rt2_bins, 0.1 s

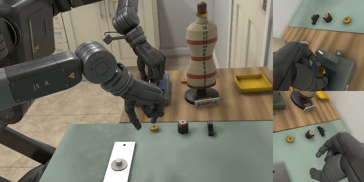R 479 -329 103, 0 1 -100, 83 56 0, 15, tips 15 26 124, 15 68 126, 7 43 74, -10 40 66, -21 39 60. L 472 -48 58, 0 1 -100, -78 62 1, 14, tips 16 -26 125, 15 -67 126, 6 -44 72, -10 -40 65, -21 -39 59. Base. Camera 560 -923 518, -14 87 -48, 99 10 -10

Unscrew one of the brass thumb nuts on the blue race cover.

0 128 128 128 128 128 128 215 128 128 128 128 128 128 128 128 128 128 128 128 128 128 128 128 128 128 129 128 122 255 128 128 128 128 128 128 128 128 128 128 128 128 128 128 128 128 128 128
